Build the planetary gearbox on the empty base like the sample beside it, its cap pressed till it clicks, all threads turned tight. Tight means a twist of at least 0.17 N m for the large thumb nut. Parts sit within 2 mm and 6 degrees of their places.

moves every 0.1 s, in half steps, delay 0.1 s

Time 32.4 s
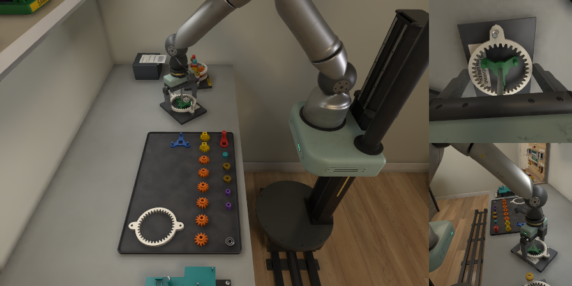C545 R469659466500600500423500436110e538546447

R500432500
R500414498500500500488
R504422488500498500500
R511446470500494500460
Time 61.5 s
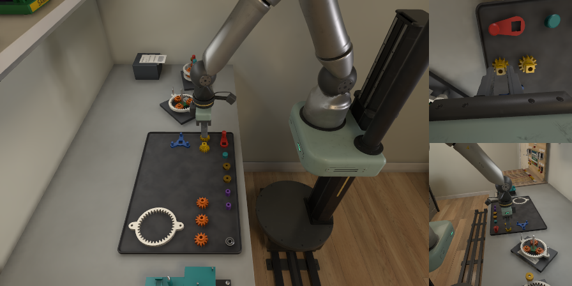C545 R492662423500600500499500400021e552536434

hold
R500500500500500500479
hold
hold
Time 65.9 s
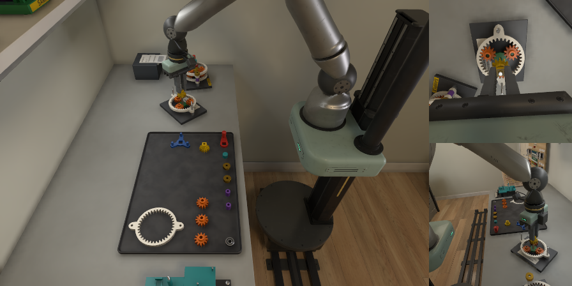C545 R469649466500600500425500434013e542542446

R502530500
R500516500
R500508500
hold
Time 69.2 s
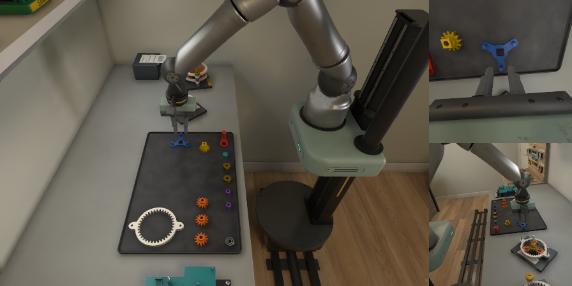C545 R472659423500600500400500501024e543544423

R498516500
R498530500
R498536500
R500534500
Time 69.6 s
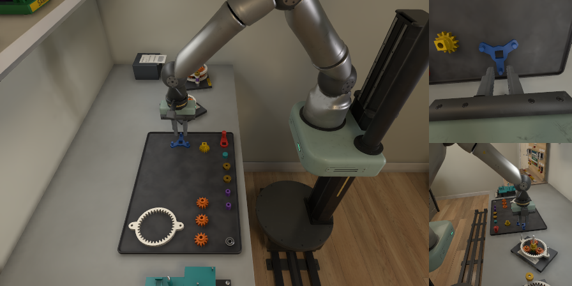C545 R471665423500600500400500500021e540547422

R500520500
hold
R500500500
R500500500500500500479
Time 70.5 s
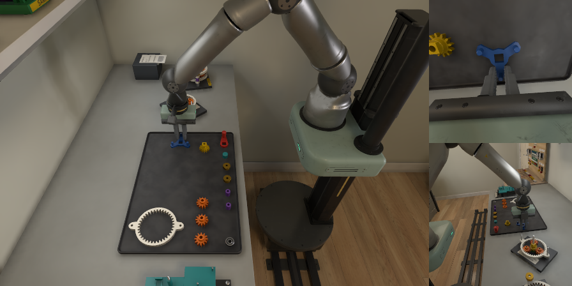C545 R471667423500600500400500500013e539548422

R500460502
R499434516500494500500
R495418534500486500500
R492420558500476500500
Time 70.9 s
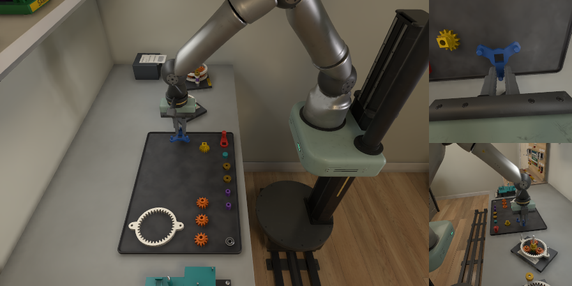C545 R471656426499600500400499497013e545542425

R489432578500468498500
R489444588500464498500
R489452590500462500500
R489464590500462500500
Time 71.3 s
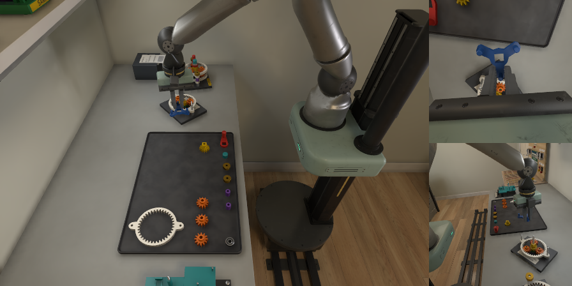C545 R469641443500600500404500472013e548539435

R489476588500464500500
R487488588500464500500
R489498586500464500500
R490518568500472500500
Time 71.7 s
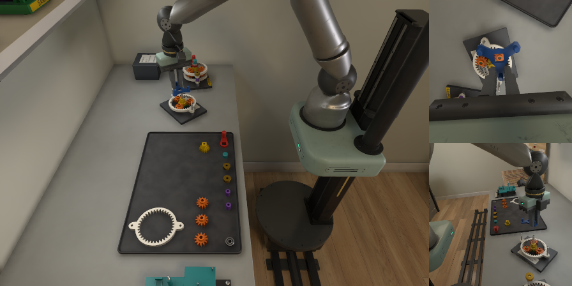C545 R466637463500600500416500446013e546540445

R492538544502482500500
R497556522502490500500
R500566506
R500558500
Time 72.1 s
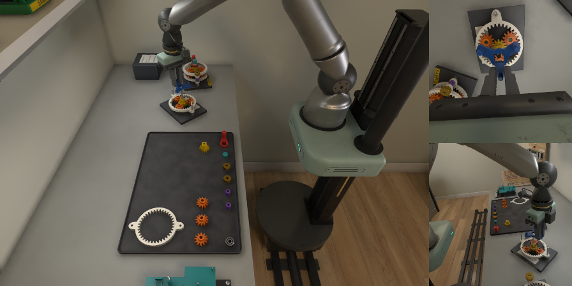C545 R465646471500600500423500436013e540544448

R500542498
R500520500
R500506500
hold
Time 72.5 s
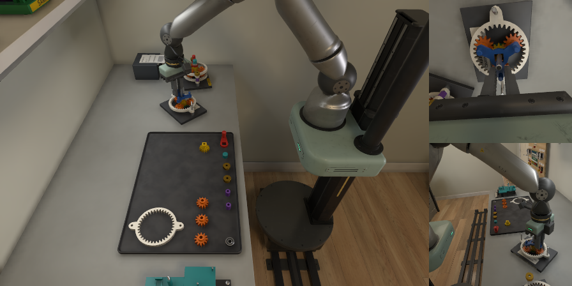C545 R465654471500600500423500436013e538546448

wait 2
R500502498500498500500
hold
R500502500
R500504500
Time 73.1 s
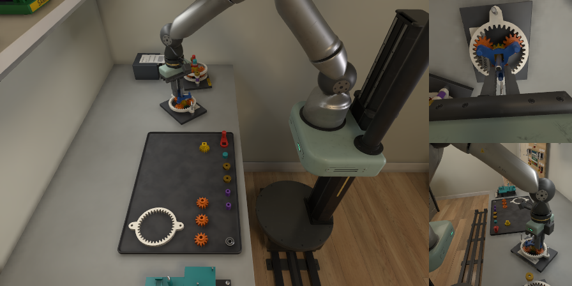C545 R465654471500600500424500435013e538546448

R500506500
R500508500
R500508500
R500506500
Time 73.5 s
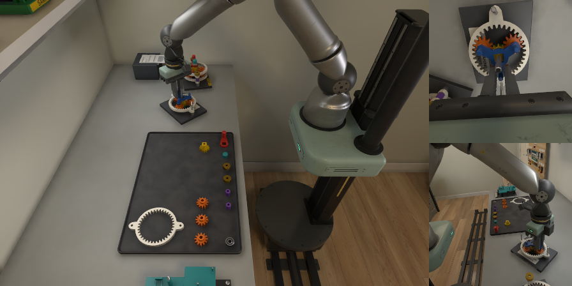C545 R465656471500600500424500436013e537547449

hold
hold
R500500500500500500510
R500500500500500500508
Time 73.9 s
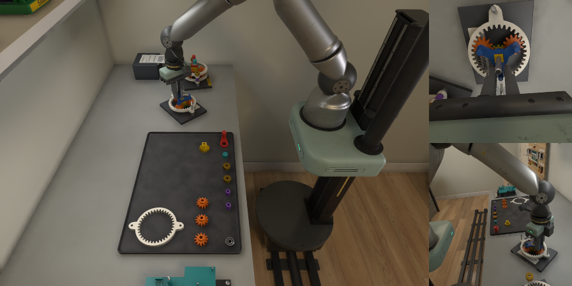C545 R465656471500600500424500436013e537547449

hold
hold
R500498500
R500482500
R500460500500500500503
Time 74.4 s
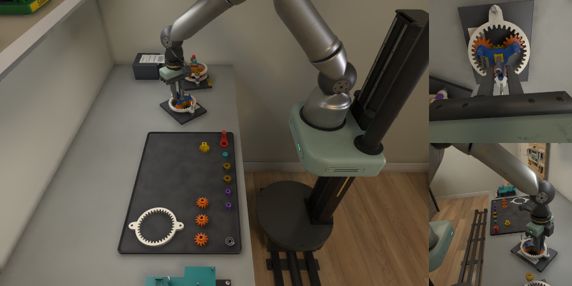C545 R465655471500600500424500436021e538546448

R500436498
R504424494
R513442472500496500500
R524472445500492500500
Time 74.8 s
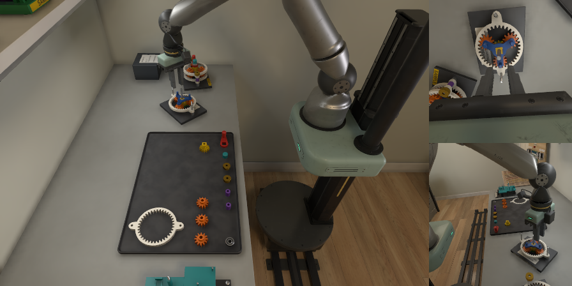C545 R467640469500600500424500435024e544541447

R533492419500488500500
R539500407500486500500
R542506401500486500500
R542512401500486500500
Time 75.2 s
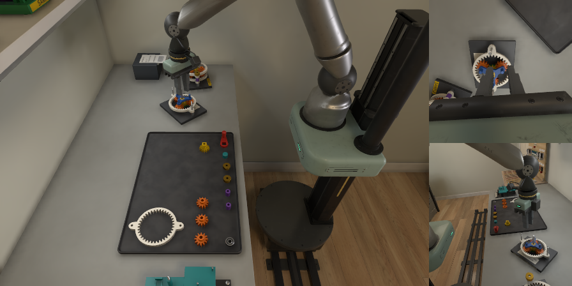C545 R475640449499600500431500427024e552535440

R542514401500486498500
R541516403498486498500
R541518403498486500500
R541518403500488500500
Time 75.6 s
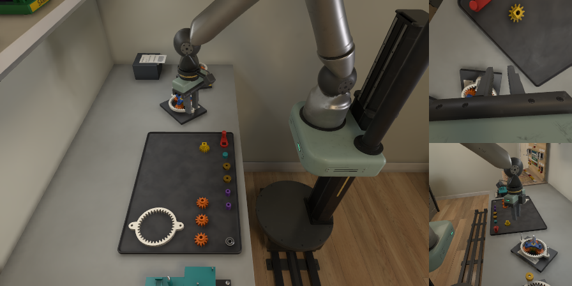C545 R484644427500600500440500420024e558533434

R542518401500488500500
R541520403500486500500
R541520405500486500500
R542520401498486500500
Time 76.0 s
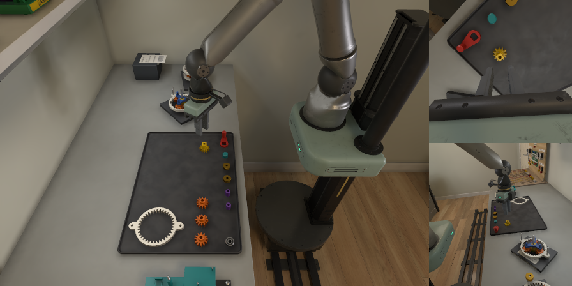C545 R493648405499600500448500415024e560533427

R542520401498486500500
R541518403500486500500
R541518403500486500500
R541520403500486498500
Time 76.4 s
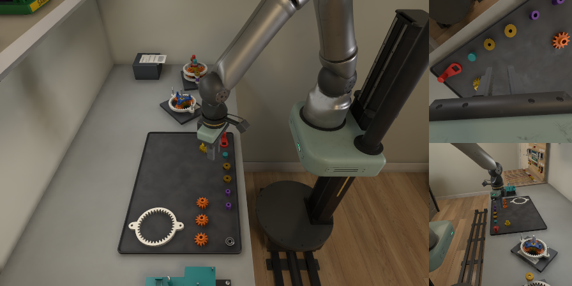C545 R502652383499600500458500409024e561534418

R539522407500488498500
R537526413500488500500
R526530441
R511532470498496500500
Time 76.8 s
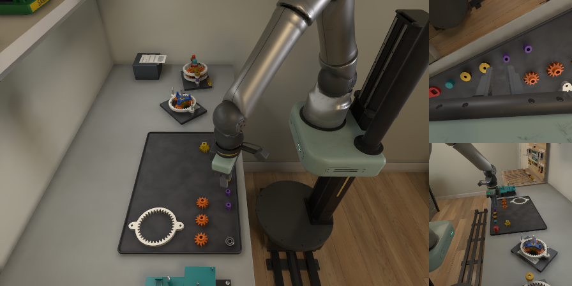C545 R510658365500600501465501406024e560538409

R502520490
hold
hold
R500500500
R500502500500500500497
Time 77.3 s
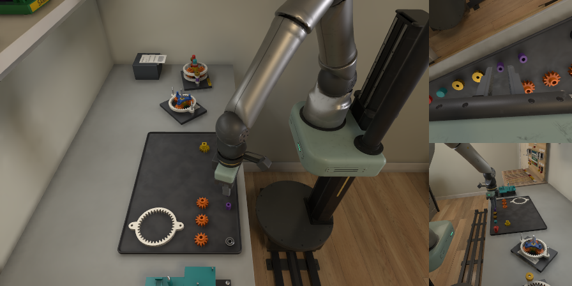C545 R510661364500600500466500406024e559539408

R500510500
R500518500
R500522500
R500522502
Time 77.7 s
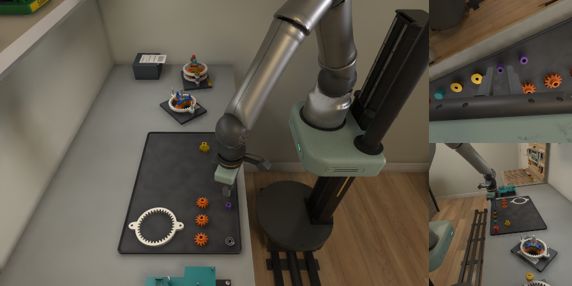C545 R510664364500600500466500406021e557541406

R498514500
hold
R500500500
R502500500500500500479
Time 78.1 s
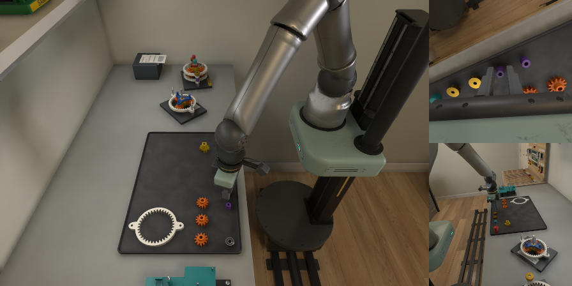C545 R510666364500600500466500406021e556542406

R500500500
hold
hold
R500496500
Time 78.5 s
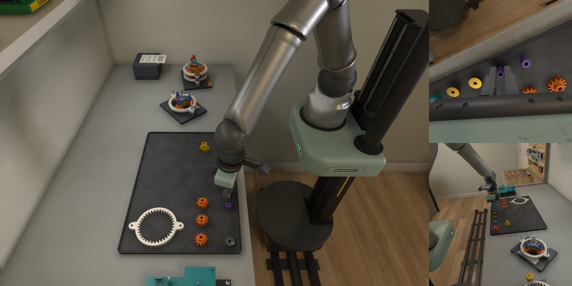C545 R510666364500600500466500406012e556542406

R500482500
R500464504
R491448520
R483444539
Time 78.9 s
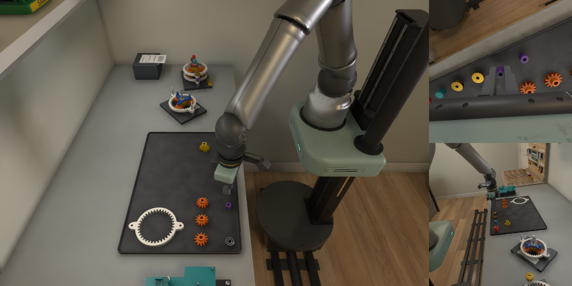C545 R509659365500600500466500406012e559538409

R470458565
R461474587
R457482595
R457482595
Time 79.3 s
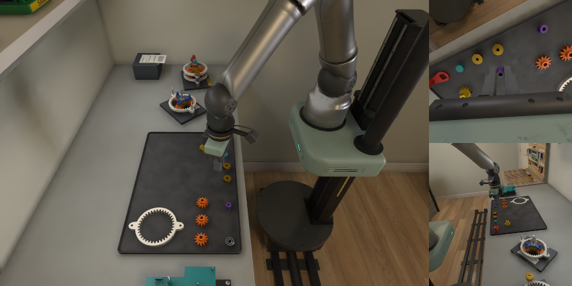C545 R502651383500600500466500406012e560534419

R457482595
R459482595
R459482595
R457482595
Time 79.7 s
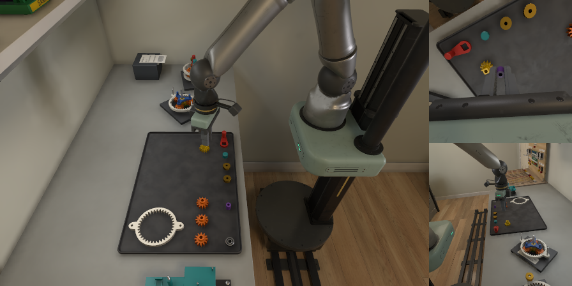C545 R492647404500600500466500406012e560533428

R455482594
R457482595
R457482595
R459484595
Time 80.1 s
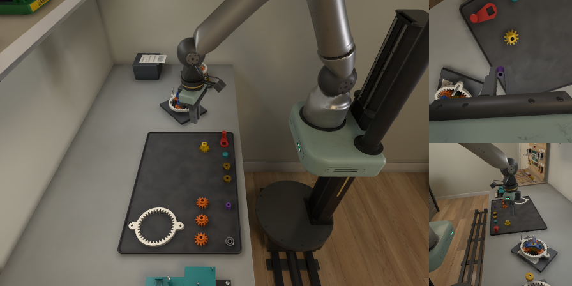C545 R483643426500600500466500406012e557533435

R457484595
R457484595
R457484595
R457486595
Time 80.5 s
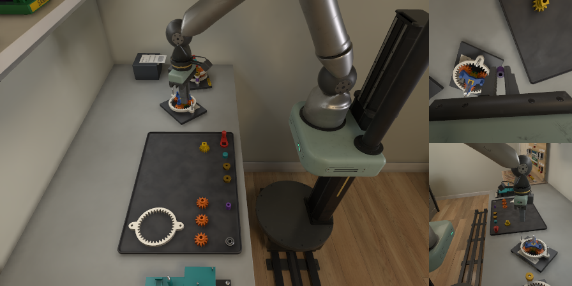C545 R473639447500600500466500406012e551536442

R457490595
R459494595
R459498595
R459502589
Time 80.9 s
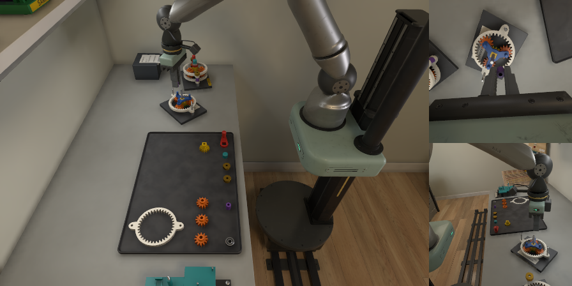C545 R464638468500600500466500406012e544541450

R470518565
R483534539
R491540518
R498538504
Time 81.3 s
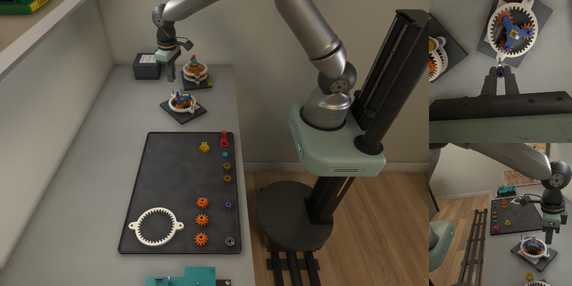C545 R459644479500600500466500406012e537547455

R500522498
R500508498
hold
hold
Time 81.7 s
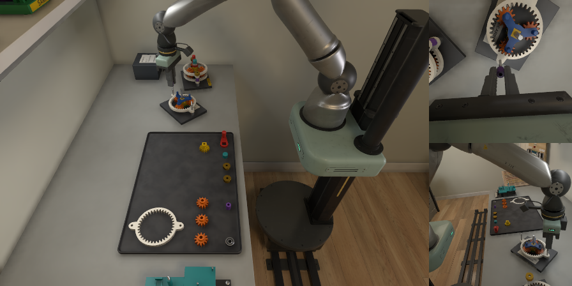C545 R459647479500600500466500406012e536548455

hold
R502500500
R502504500
R500506500
R500510500
R500510500
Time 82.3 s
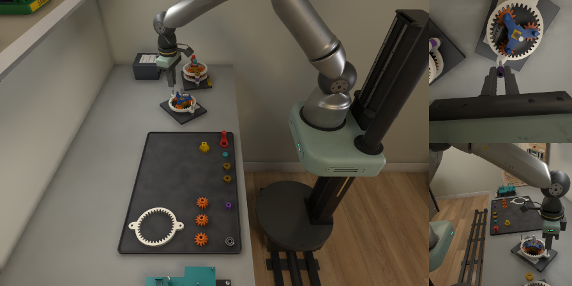C545 R459648479500600500466500406012e536548455

R500510500
R500510500
R500512500
R500512500
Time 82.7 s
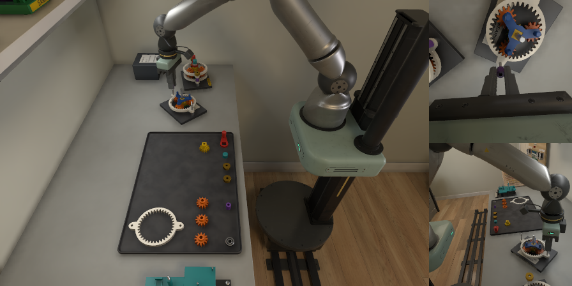C545 R459650479500600500466500406012e535549455

R500510500
hold
hold
hold
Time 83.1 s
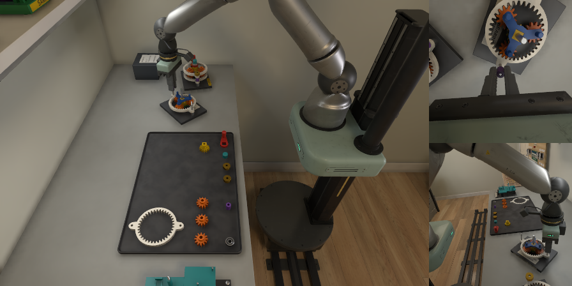C545 R459652479500600500466500406012e535550456

R500512500
R500522500
R500524500
R500520500500500500510
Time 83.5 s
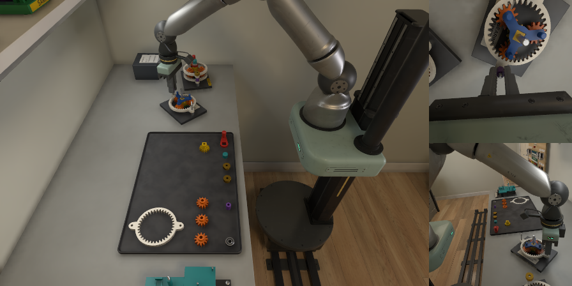C545 R459656479500600500466500406012e534551456

R500512500500500500509
hold
hold
R500498500
R500482500
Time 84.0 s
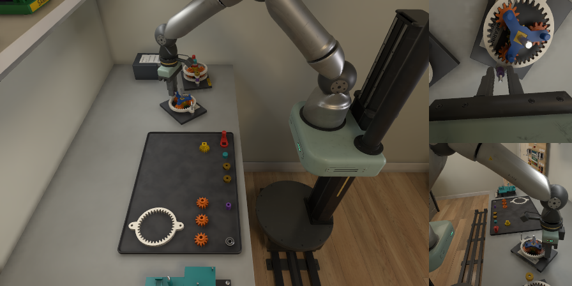C545 R459657478500600500466500406021e533552456

R500462500
R500436500
R502420496500500500503
R509436478
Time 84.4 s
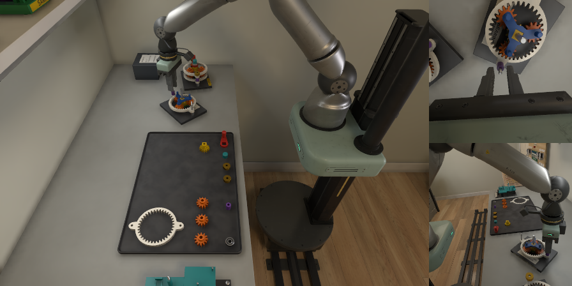C545 R459647478500600500466500406022e538547455

R518464457
R529486429
R537496411
R539504403
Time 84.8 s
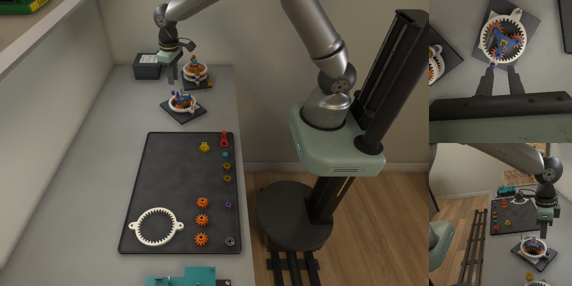C545 R464639466500600500466500406024e545540448

R540508401
R540510401
R541512403
R539514405
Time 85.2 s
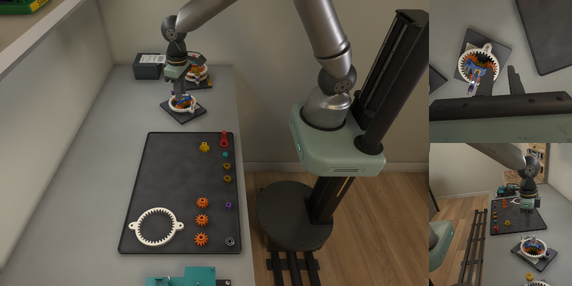C545 R473641444500600500466500406024e551536440

R539514403
R539514403
R539516403
R539516403
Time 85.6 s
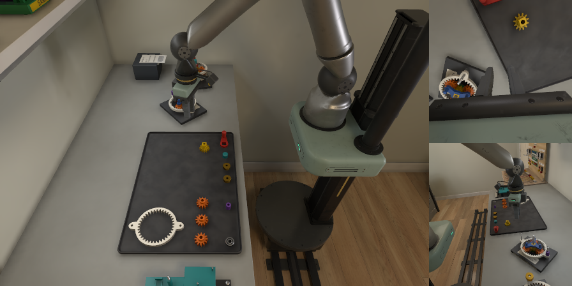C545 R482645423500600500466500406024e556534433

R539516403
R539516405
R539516405
R539516405
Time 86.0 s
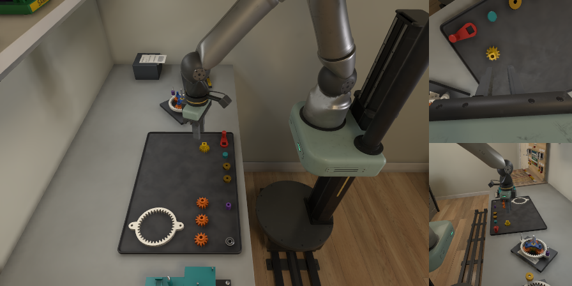C545 R490648401500600500466500406024e558534425

R539516403
R539516403
R539516403
R539516403
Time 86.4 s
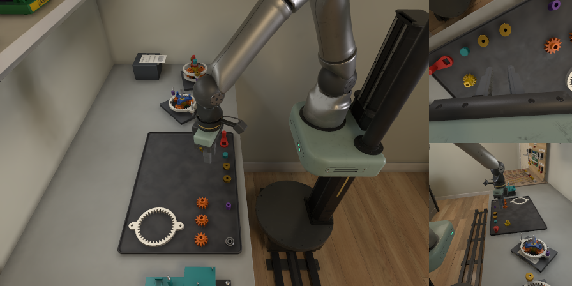C545 R499652380500600500466500406024e559536416

R539516403
R537518407
R535522415
R524528443
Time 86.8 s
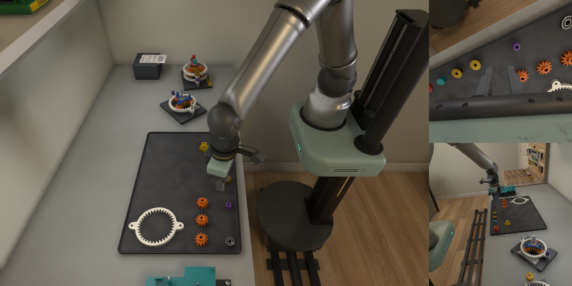C545 R508656358500600500466500406024e559541405

R511530472
R504520490
hold
hold
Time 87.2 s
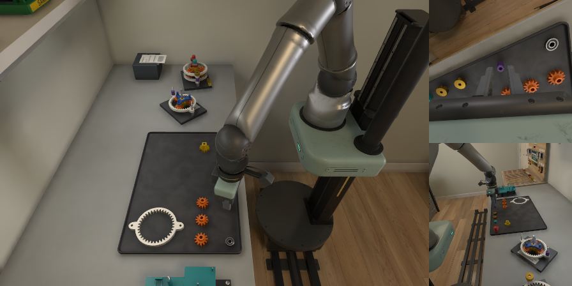C545 R510661352500600500466500406024e558543402

hold
R498510500500500500497
R498520502
R500524502
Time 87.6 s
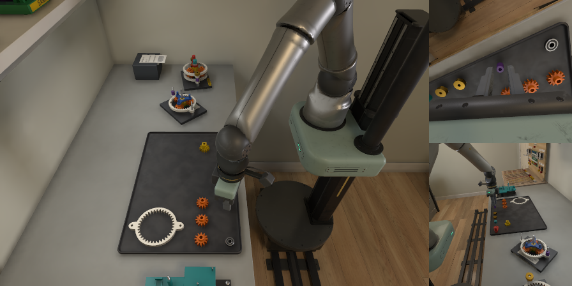C545 R510662352500600500466500406021e557544401

R500522500
R500512500
hold
hold
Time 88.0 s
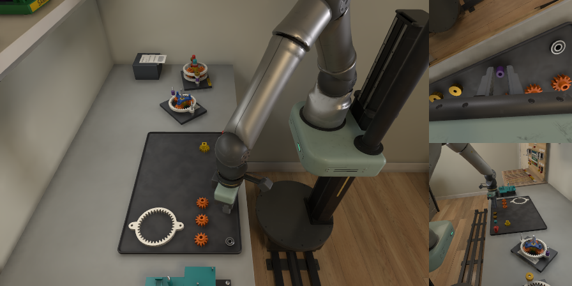C545 R510666352500600500466500406021e556545400

R500500500500500500479
hold
hold
hold
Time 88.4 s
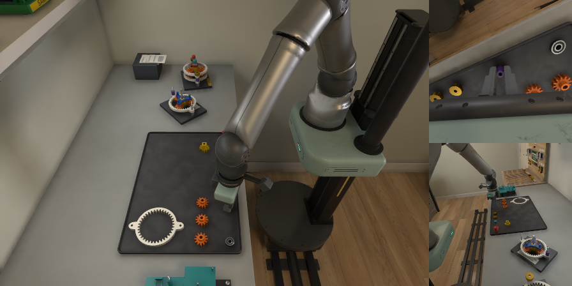C545 R510666352500600500466500406012e556545400

R500498500
R500482500
R498462504
R493448522
R486444546
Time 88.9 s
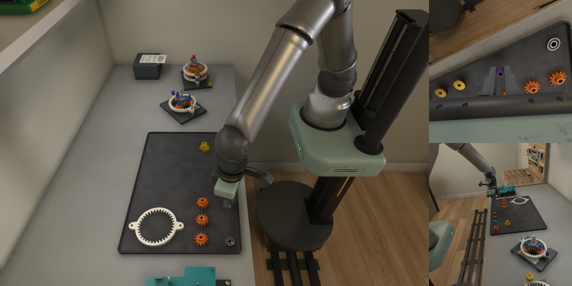C545 R510658354500600500466500406012e559541404

R477456573
R471470593
R468478601
R468478603
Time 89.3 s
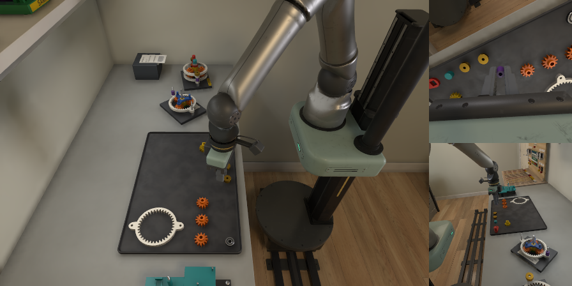C545 R504651374500600500466500406012e561535415

R468480603
R468480601
R470478601
R468478601
